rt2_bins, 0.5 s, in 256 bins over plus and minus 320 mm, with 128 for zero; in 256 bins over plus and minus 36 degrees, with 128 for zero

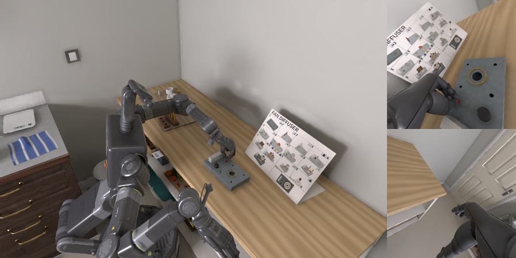R 300 -603 183, 0 0 -100, 70 -71 0, 96, tips 15 -12 123, 21 106 124, 4 106 125, -13 107 122, -28 104 102. L 554 -70 59, 1 0 -100, -91 41 -1, 0, tips 15 -41 124, 24 -50 125, 6 -50 124, -10 -40 65, -21 -39 59. Base. Camera 90 -1040 1033, 22 78 -59, 96 -28 -1

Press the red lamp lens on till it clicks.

0 127 128 128 128 128 128 0 128 128 128 128 128 128 128 128 128 128 128 128 128 128 128 127 128 123 128 128 128 253 128 126 128 128 129 128 128 129 128 128 128 126 128 128 127 128 128 128
